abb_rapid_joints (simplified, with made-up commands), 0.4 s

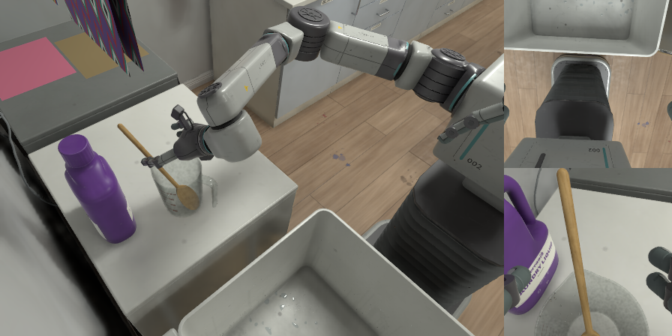R joints 116 59 -98 83 -139 97 -3, 676 -561 214, 28 -77 -57, -94 -34 0, 96, tips 0 -56 146, 12 56 147, -12 57 147. L joints 155 12 -106 76 -38 101 -29, 413 -40 436, 0 0 -100, 0 -100 0, 126, tips 0 75 145, 12 -74 147, -12 -74 147. Torso joints 200. Camera 887 -43 805, -43 -45 -78, -76 65 4
T_ROB_R: MoveAbsJ [116.4,59.3,-98.1,83.4,-138.6,96.9,-2.5], v10, fine, tool0;
T_ROB_R: g_MoveTo 95.8;
T_ROB_R: Set_thumb [0.0,-56.3,145.9];
T_ROB_R: Set_index [11.5,56.4,146.6];
T_ROB_R: Set_middle [-11.5,56.8,147.1];
T_ROB_L: MoveAbsJ [154.8,12.3,-106.0,76.3,-38.5,101.0,-28.5], v10, fine, tool0;
T_ROB_L: g_MoveTo 126.1;
T_ROB_L: Set_thumb [0.0,75.1,145.4];
T_ROB_L: Set_index [11.5,-74.0,146.6];
T_ROB_L: Set_middle [-11.5,-74.0,146.5];
Set_torso [199.5];

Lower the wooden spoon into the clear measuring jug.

T_ROB_R: MoveAbsJ [117.8,58.5,-97.2,85.9,-137.8,101.0,-1.9], v80, fine, tool0;
T_ROB_R: g_MoveTo 126.1;
T_ROB_R: Set_thumb [0.0,-73.7,146.0];
T_ROB_R: Set_index [11.5,74.1,145.9];
T_ROB_R: Set_middle [-11.5,73.8,146.3];
T_ROB_L: MoveAbsJ [154.7,12.2,-106.0,76.3,-38.5,101.0,-28.5], v10, fine, tool0;
